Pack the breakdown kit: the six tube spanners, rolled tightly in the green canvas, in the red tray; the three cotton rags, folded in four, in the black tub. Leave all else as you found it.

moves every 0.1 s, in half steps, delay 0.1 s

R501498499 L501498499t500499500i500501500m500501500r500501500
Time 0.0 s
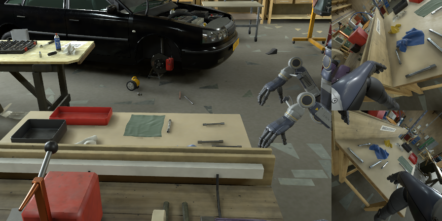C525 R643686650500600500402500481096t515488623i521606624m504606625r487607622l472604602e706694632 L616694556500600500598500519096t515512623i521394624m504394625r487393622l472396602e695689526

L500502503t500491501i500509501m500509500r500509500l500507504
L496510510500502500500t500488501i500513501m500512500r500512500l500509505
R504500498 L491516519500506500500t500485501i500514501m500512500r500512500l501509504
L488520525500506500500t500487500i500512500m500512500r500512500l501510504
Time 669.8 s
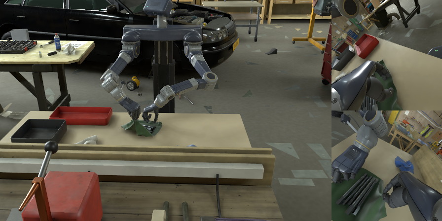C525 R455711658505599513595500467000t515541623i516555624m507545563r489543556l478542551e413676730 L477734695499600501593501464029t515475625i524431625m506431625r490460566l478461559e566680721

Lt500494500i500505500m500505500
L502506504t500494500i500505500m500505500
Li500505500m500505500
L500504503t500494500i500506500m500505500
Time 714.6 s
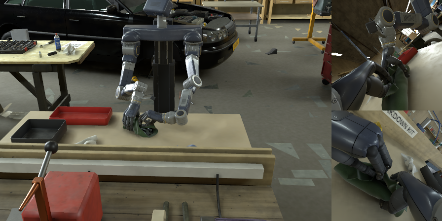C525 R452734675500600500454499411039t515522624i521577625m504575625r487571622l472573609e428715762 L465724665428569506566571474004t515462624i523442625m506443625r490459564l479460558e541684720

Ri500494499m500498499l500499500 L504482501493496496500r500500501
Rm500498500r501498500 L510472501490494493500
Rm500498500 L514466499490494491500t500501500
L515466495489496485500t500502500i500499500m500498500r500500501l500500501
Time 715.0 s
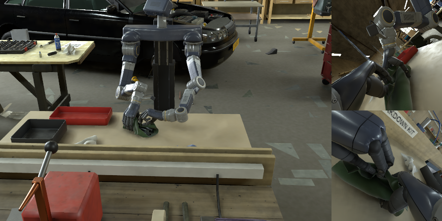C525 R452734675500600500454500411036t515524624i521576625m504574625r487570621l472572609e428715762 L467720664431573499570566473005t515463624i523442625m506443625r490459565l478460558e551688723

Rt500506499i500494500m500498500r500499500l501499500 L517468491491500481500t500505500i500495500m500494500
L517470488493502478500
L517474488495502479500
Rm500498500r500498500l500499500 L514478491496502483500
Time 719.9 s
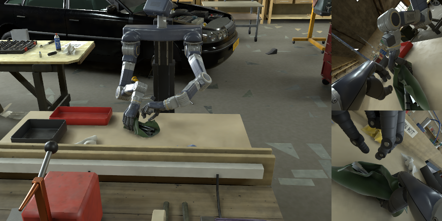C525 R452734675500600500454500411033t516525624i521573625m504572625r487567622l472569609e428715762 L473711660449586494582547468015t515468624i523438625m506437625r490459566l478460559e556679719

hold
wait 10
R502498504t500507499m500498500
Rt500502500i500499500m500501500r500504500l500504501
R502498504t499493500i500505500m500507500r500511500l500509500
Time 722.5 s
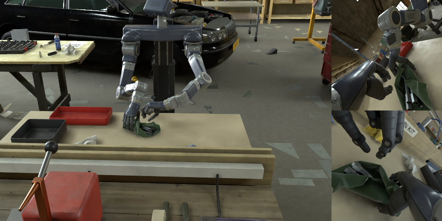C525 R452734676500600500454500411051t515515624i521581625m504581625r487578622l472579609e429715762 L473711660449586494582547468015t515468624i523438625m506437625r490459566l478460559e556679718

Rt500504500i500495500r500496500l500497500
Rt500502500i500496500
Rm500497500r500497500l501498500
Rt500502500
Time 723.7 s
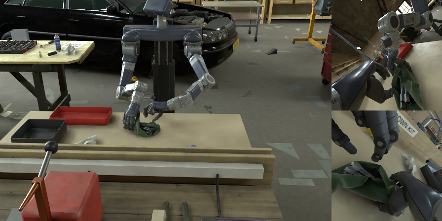C525 R452734676500600500454500411049t515514624i521579625m504578625r487573622l472574609e429715762 L480714665446584497582552475034t515478624i523429625m506428625r490459566l478460559e566686724

L540518537514490505500
L527526541513492504500
L516534545511492502500e527534541
L506538546511490500500
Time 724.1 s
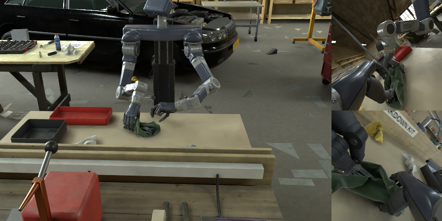C525 R452734676500600500454500411049t515514624i521579625m504578625r487573622l472574609e429715762 L487719673443582501581557487034t515478624i523429625m506428625r490459566l478460559e574695734

L496536543511490500500
L479530532
L470524521
L471516514500500500500
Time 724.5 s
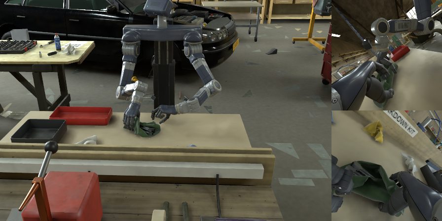C525 R453734676500600500454500411049t515514624i521579625m504578625r487573622l472574609e429715762 L485726681443582503582557495034t515478624i523429625m506428625r490459566l478460559e574700740

L480508506
L490502505
hold
hold
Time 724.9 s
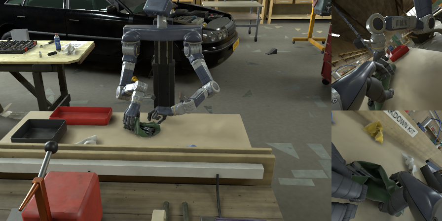C525 R452734676500600500454500411049t515514624i521579625m504578625r487573622l472574609e429715762 L481728682443582503582557495034t515478624i523429625m506428625r490459566l478460559e572701740

L498498493503502500500
L492498485504502501500
L488498478506504503500
L488494475507504501500
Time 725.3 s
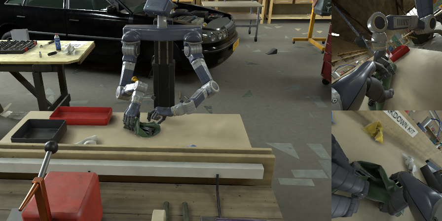C525 R452734676500600500454500411049t515514624i521579625m504578625r487573622l472574609e429715762 L480728679442582506581558495034t515478624i523429625m506428625r490459566l478460559e569699736

L489488476509504502500
L491480481509506502500
L494474486510508501500
L495470490510508501500
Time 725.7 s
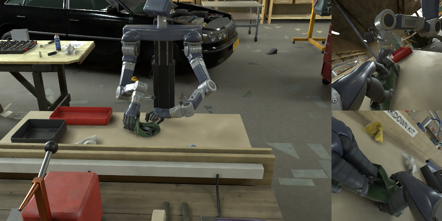C525 R452734676500600500454500411049t515514624i521579625m504578625r487573622l472574609e429715762 L478725675442580514580559495034t515478624i523429625m506428625r490459566l478460559e564693729

L495470490504502501500e491474478
L495472487499498499500
L494474486494496497500
L489478485491494498500
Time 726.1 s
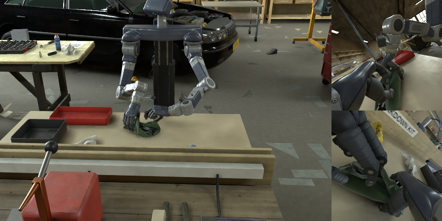C525 R452734676500600500454500411049t515514624i521579625m504578625r487573622l472574609e429715762 L477719672442580516580559496034t515478624i523429625m506428625r490459566l478460559e563689726

L488488481487490496500
L488496478481488494500
L488500478480488495500
L488504478481488496500
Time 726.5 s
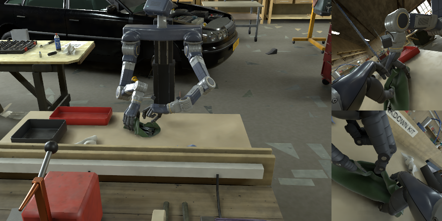C525 R452734676500600500454500411049t515514624i521579625m504578625r487573622l472574609e429715762 L474717666444583503583556495034t515478624i523429625m506428625r490459566l478460559e563689726

L489506479486490495500
L489506482488492495500
L492504488491496495500
L497502492494498497500
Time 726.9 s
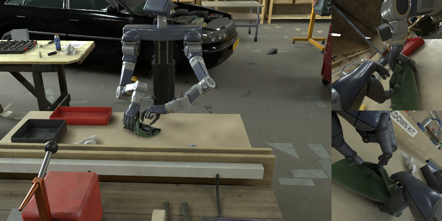C525 R452734676500600500454500411049t515514624i521579625m504578625r487573622l472574609e429715762 L471719661448585491585552495034t515478624i523429625m506428625r490459566l478460559e562689725

L498500496
hold
hold
hold
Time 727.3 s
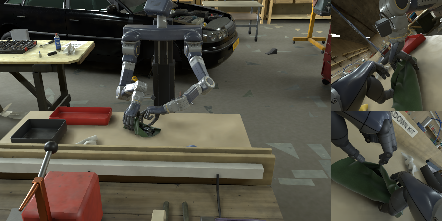C525 R452734676500600500454500411049t515514624i521579625m504578625r487573622l472574609e429715762 L471719660448585490585552495034t515478624i523429625m506428625r490459566l478460559e562689725

L496494496505496494500
L491492489511492488500
L484488485515488484500
L481486482518486481500
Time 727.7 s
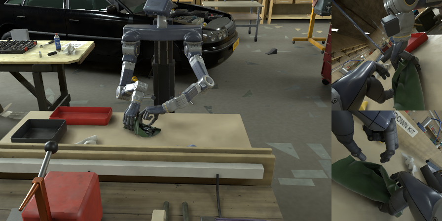C525 R452734676500600500454500411049t515514624i521579625m504578625r487573622l472574609e429715762 L469718658455589493589545503034t515478624i523429625m506428625r490459566l478460559e559684722

L482486481518486481500
L487488482518488484500
L490490488514490488500
L493490493507494493500
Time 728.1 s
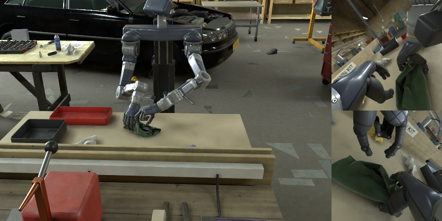C525 R452734676500600500454500411049t515514624i521579625m504578625r487573622l472574609e429715762 L466716654467594502593533517034t515478624i523429625m506428625r490459566l478460559e553676717

L497494497501498496500
Le497488494
hold
hold
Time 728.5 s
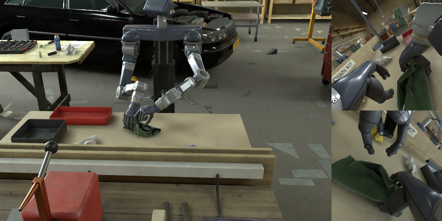C525 R452734676500600500454500411049t515514624i521579625m504578625r487573622l472574609e429715762 L466715653468595502594531518034t515478624i523429625m506428625r490459566l478460559e553673716

L500498503i501499500
Lt515493501i501489501m500495502r500500502
Lt540475493i502467497m500474504r500502515l501501507
Lt550455478i502448486m499453499r496477547l497492531
Lt535442462i502445474m498439485r493426547l487458544
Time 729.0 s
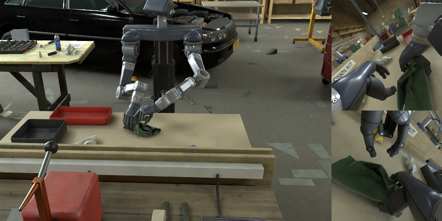C525 R452734676500600500454500411049t515514624i521579625m504578625r487573622l472574609e429715762 L466715653468595502593531518040t544464622i525405625m506411629r490462576l479461564e553674716

Lt502440456i501463476m498452480r492397511l480422520
Lt487460469i500483486r496421484l483428494
Lt489484489i500496496m500489491r500472486l494466487
Lt497500502i497507507m500501500r501499499l499492493
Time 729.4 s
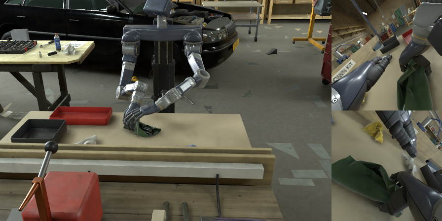C525 R452734676500600500454500411049t515514624i521579625m504578625r487573622l472574609e429715762 L466715653468595502593531518027t560398575i526358599m504354610r482359602l459384592e553674716

Lt498515510i491537525m499543517r501526515l501505503
Lt488528513i490569528m500589502r504568512l506538513
Lt475540507i495577516m502591464r506591477l515572495
Lt465543493i500558501m502555454r506568452l516567467
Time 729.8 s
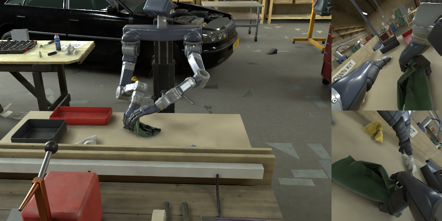C525 R452734676500600500454500411049t515514624i521579625m504578625r487573622l472574609e429715762 L466715653468595502593531518000t555413589i516409628m504424620r486412620l465408603e553674716

Lt469542492i502528496r503528454l505536458
Lt473541491i500513497m500502492l505508474
Lt474540491i500509498m500501498r500500492l503500492
L500500503501498499500t475540490i499507498m501501498l501500497
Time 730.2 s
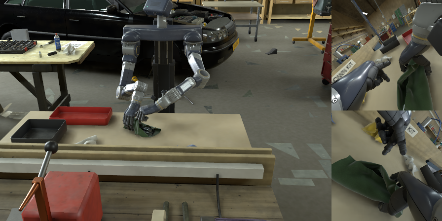C525 R452734676500600500454500411049t515514624i521579625m504578625r487573622l472574609e429715762 L466715653468595502593531518000t551413591i515442627m506456579r490460568l477461562e553674716

L497504500506494497500t475541490i499509498m501501498
L494510497510488493500t487543485i498506498m500501498
L490518496514482488500t490531495i498503499m500499496
L486520495516478485500t496510499m500499497
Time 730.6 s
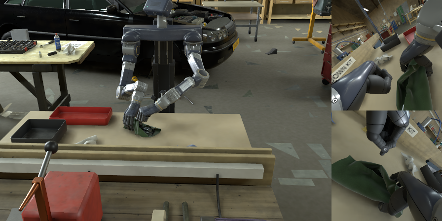C525 R452734676500600500454500411049t515514624i521579625m504578625r487573622l472574609e429715762 L465717652472596505593526526000t529449582i517449625m506458577r490460566l478461560e550672715

L487522493516476485500t498504499
L488522495516478485500t499502498
L490528496517480488500t498502499i499502499
L489534498515480489500t497502500
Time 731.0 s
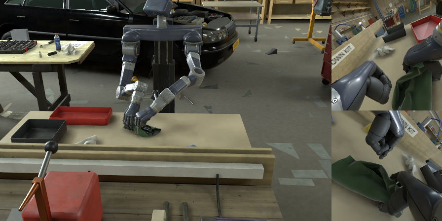C525 R452734676500600500454500411049t515514624i521579625m504578625r487573622l472574609e429715762 L463722651481597514589511543000t526455580i517450625m506457574r490460566l478461560e542669714

L492538500514484491500
L494540503511488494500t498500500i499501500
L496532504507490495500t498500500
L499522504506494497500
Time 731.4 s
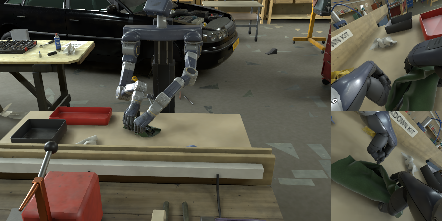C525 R452734676500600500454500411049t515514624i521579625m504578625r487573622l472574609e429715762 L461731651484596522584501554000t523456580i517451625m506457574r490460566l478461560e533670716

L502510504i500501500
hold
hold
hold
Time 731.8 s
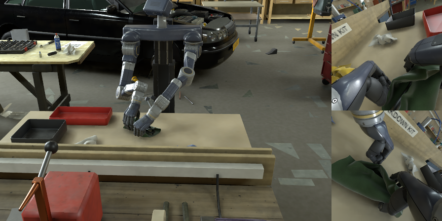C525 R452734676500600500454500411049t515514624i521579625m504578625r487573622l472574609e429715762 L461733651485596524583499555000t521456580i517453624m506457574r490460566l478461560e531670716

hold
L500500500496498502500
L497502500492498503500
L499502507497500500500
L503500514506500497500
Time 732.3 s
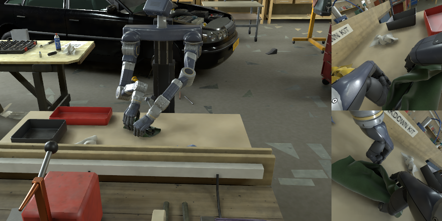C525 R452734676500600500454500411049t515514624i521579625m504578625r487573622l472574609e429715762 L460734650484597521583502556000t521456580i517454624m506457574r490460566l478461560e533671716

L505498518510500495500
L505498521511500494500
L507498522512500492500
L508498521514500494500
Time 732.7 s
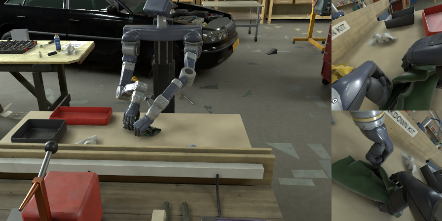C525 R452734676500600500454500411049t515514624i521579625m504578625r487573622l472574609e429715762 L461734654488595528583494556000t521456580i517454624m506457574r490460566l478461560e531670716

L506496520514498494500
L505494521514498494500
L505488518511500494500
L506482514507500498500
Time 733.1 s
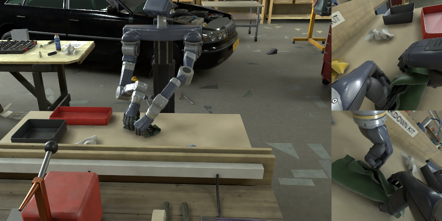C525 R452734676500600500454500411049t515514624i521579625m504578625r487573622l472574609e429715762 L462734658492592538582485556000t521456580i517454624m506457574r490460566l478461560e528668716

L506480511503500500500
L507484510
L503486508
L503490506
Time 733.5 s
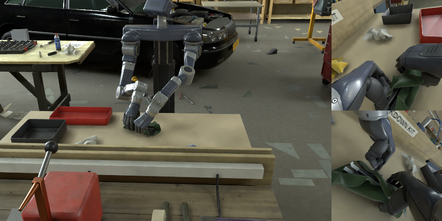C525 R452734676500600500454500411049t515514624i521579625m504578625r487573622l472574609e429715762 L463730659492592539582483555000t521456580i517453624m506457574r490460566l478461560e532668715

hold
hold
hold
hold
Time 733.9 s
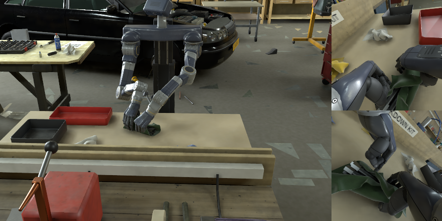C525 R452734676500600500454500411049t515514624i521579625m504578625r487573622l472574609e429715762 L463729659492592540582483555000t521456580i517453624m506457574r490460566l478461560e533667715

hold
L503498506
hold
hold
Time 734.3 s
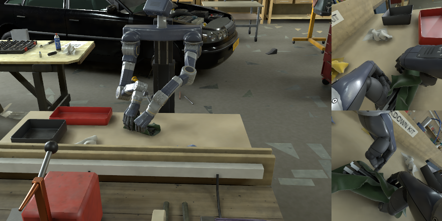C525 R452734676500600500454500411049t515514624i521579625m504578625r487573622l472574609e429715762 L463729659492592540582483555000t521456580i517453624m506457574r490460566l478461560e533668715

hold
L500488497495502506500
L500478489488506510500
L505472486485512516500e522494496
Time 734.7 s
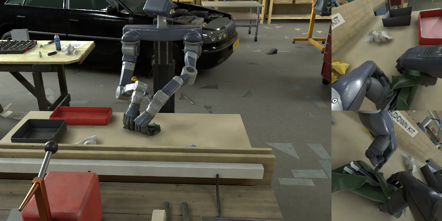C525 R452734676500600500454500411049t515514624i521579625m504578625r487573622l472574609e429715762 L463727658490593536583488554000t521456580i517454624m506457574r490460566l478461560e535668715

L511468488482516519500e532500497
L515466495482518522500e541510500
L516468504482520522500
L519472506484520520500
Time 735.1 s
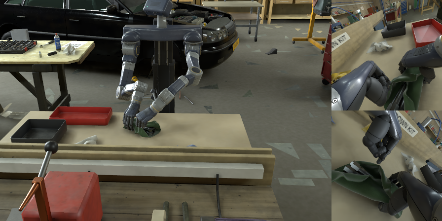C525 R452734676500600500454500411049t515514624i521579625m504578625r487573622l472574609e429715762 L465721656479595525590508542000t521456580i517454624m506457574r490460566l478461560e545669714

L519472506485520522500
L523476510487520520500
L528480517484520520500
L538484524482520519500
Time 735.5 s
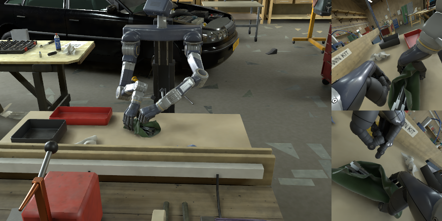C525 R452734676500600500454500411049t515514624i521579625m504578625r487573622l472574609e429715762 L470715658467593517593529524000t521456580i517454624m506457574r490460566l478461560e553674716

L544488532482520519500
L545490534482518522500
L545492534482518522500
L544492532482516519500e539528525
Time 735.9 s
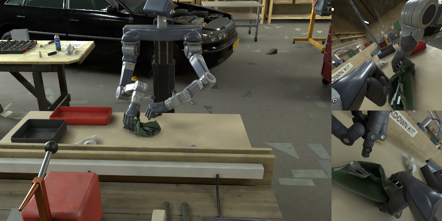C525 R452734676500600500454500411049t515514624i521579625m504578625r487573622l472574609e429715762 L479713664454588509589545506000t521456580i517454624m506457574r490460566l478461560e565683722

L538492530485516516500e531520523
L528496523489512512500e518516516
L518496513492508509500
L509498508
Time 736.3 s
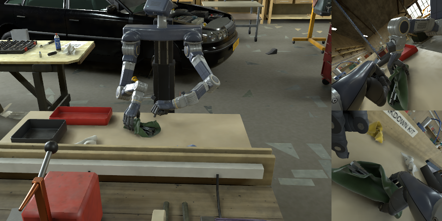C525 R452734676500600500454500411049t515514624i521579625m504578625r487573622l472574609e429715762 L484712667448585506585552496000t521456580i517454624m506457574r490460566l478461560e570687727

hold
hold
hold
hold
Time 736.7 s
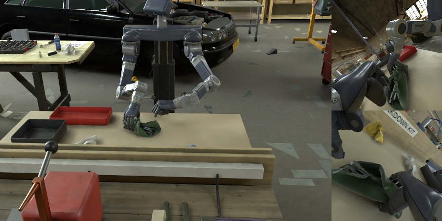C525 R452734676500600500454500411049t515514624i521579625m504578625r487573622l472574609e429715762 L485712668448585506585553496000t521456580i517454624m506457574r490460566l478461560e571687727

hold
L499500501
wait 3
Lt500499502i499496501
Lt499501517i498481504m499499511
Lt496518538i500463505m498486535
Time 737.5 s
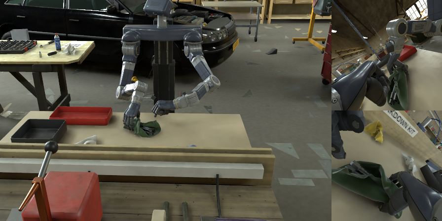C525 R452734676500600500454500411049t515514624i521579625m504578625r487573622l472574609e429715762 L485712668448585506585553496000t521456585i517449625m506457577r490460566l478461560e570687727

Lt494547540i504451501m499463547l501500500
Lt495550524m499443536
Lt498537505i506474495m502457515
Lt500517498i504488497m502473502
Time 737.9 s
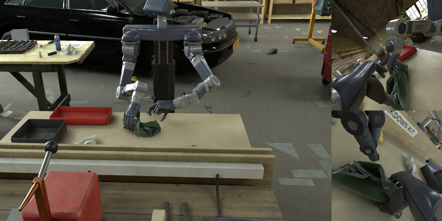C525 R452734676500600500454500411049t515514624i521579625m504578625r487573622l472574609e429715762 L485712668448585506585553496088t515506625i521400626m505405626r490460566l478461560e570687727

Lt500507498m501489499
hold
hold
Lm500499500
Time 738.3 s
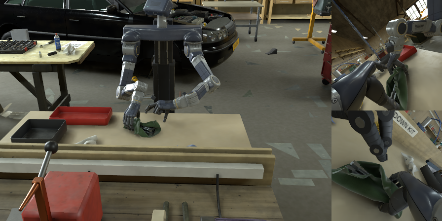C525 R452734676500600500454500411049t515514624i521579625m504578625r487573622l472574609e429715762 L485712668448585506585553496096t515512623i524394624m506394625r490460566l478461560e570687727

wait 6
R500498506 L499498504 B501500500
R500498508 L500498508 B503500500
R501500514 L501500514 B506500500
R502500518 L501500520 B509500500
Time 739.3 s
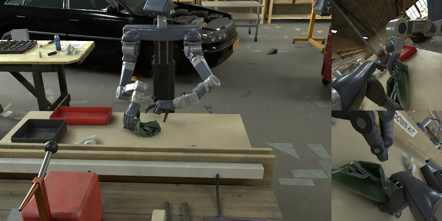C525 R452734677500600500454500411049t515514624i521579625m504578625r487573622l472574609e429715762 L485712668448585506585553495096t515512623i524394624m506394625r490460566l478461560e571688726

R502500524 L502500524 B511500500
R502500527 L502500527 B513500500
R503500530 L503498530 B514500500
R501500531 L503498530 B514500500
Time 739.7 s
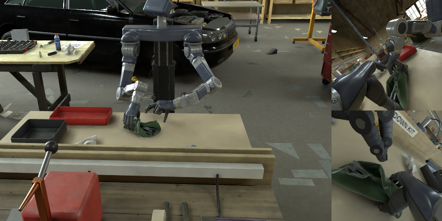C525 R453734677500600500454500411049t515514624i521579625m504578625r487573622l472574609e429717761 L485712668448585506585553496096t515512623i524394624m506394625r490460566l478461560e574691725

R501500531 L501498531 B514500499
R501500528 L501498531e515506514 B514500499
R501500525 L501498525e513504509 B512500500
R501498523 L501500520e509506508 B510500500
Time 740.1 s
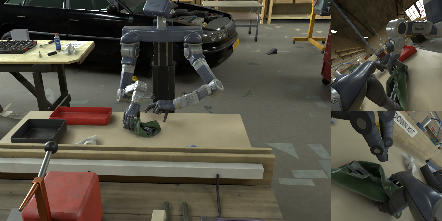C525 R452734676500600500454500411049t515514624i521579625m504578625r487573622l472574609e430719761 L484712668448585506585553495096t515512623i524394624m506394625r490460566l478461560e577693722

R501498517 L502500518 B507500500
R500498511 L501498514 B505500500
hold
R500500503
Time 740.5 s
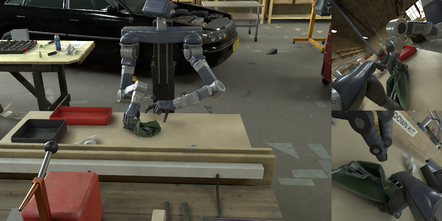C525 R452734676500600500454500411049t515514624i521579625m504578625r487573622l472574609e430720760 L484712668448585506585553495096t515512623i524394624m506394625r490460566l478461560e578694721

hold
hold
hold
hold
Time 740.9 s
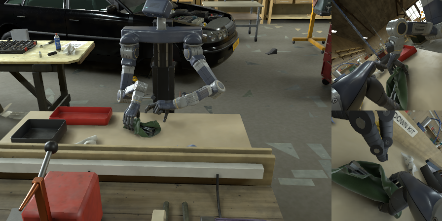C525 R452734676500600500454500411049t515514624i521579625m504578625r487573622l472574609e430720760 L484712668448585506585553495096t515512623i524394624m506394625r490460566l478461560e578694721

hold
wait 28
L502502507t500488502i500509501m500506500
L505506513503498500500t500482502i500515501m500512500
L508510515506496500500t500484501i500514500m500512500
